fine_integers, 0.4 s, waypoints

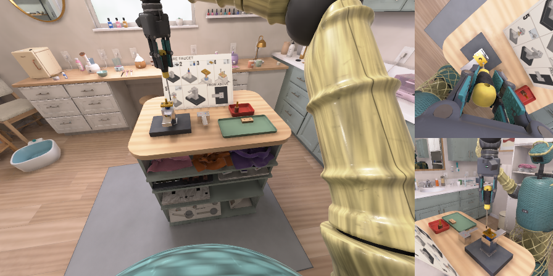R 776 117 310, 0 0 -100, 67 -74 0, 30. Base. Camera 132 -34 463, 76 -2 -65, -4 -100 -2
77560,11749,31034,-29276,-11298,34,3049,0,0,0

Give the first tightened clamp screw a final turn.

77524,11779,29565,-29324,-11159,38,2091,2,0,3
